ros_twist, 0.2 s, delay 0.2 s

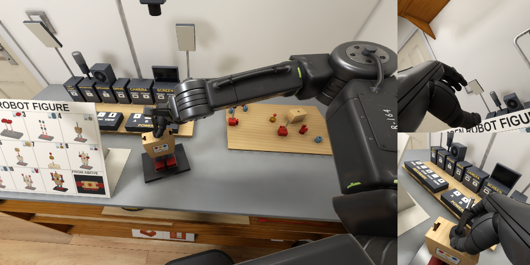R 466 34 1009, -4 42 -91, 99 10 1, 12, tips 13 21 105, 13 53 106, 6 37 57, -9 35 51, -18 34 46. L 460 363 1183, 78 -19 -59, -62 -13 -77, 50, tips 13 -8 104, 17 -71 106, 3 -70 105, -11 -71 102, -23 -72 92. Base. Head -12 48. Camera 129 -15 1352, 65 -14 -74, -21 -98 0

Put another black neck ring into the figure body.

right_twist: {linear: {x: 0.000, y: 0.000, z: 0.000}, angular: {x: 0.00, y: 0.00, z: 0.00}}
right_gripper: {position: 0.016}
right_thumb: {thumb_x: 0.000, thumb_y: -0.020, thumb_z: 0.002}
right_index: {index_x: -0.001, index_y: 0.018, index_z: 0.001}
right_middle: {middle_x: 0.000, middle_y: 0.000, middle_z: 0.000}
right_ring: {ring_x: 0.000, ring_y: 0.000, ring_z: 0.000}
right_little: {little_x: 0.000, little_y: 0.000, little_z: 0.000}
left_twist: {linear: {x: 0.000, y: 0.000, z: 0.000}, angular: {x: 0.00, y: 0.00, z: 0.00}}
left_gripper: {position: 0.050}
left_thumb: {thumb_x: 0.000, thumb_y: 0.000, thumb_z: 0.000}
left_index: {index_x: 0.000, index_y: 0.000, index_z: 0.000}
left_middle: {middle_x: 0.000, middle_y: 0.000, middle_z: 0.000}
left_ring: {ring_x: 0.000, ring_y: 0.000, ring_z: 0.000}
left_little: {little_x: 0.000, little_y: 0.000, little_z: 0.000}
cmd_vel: {linear: {x: 0.000, y: 0.000}, angular: {z: 0.00}}
head: {pan: 0.00, tilt: 0.00}
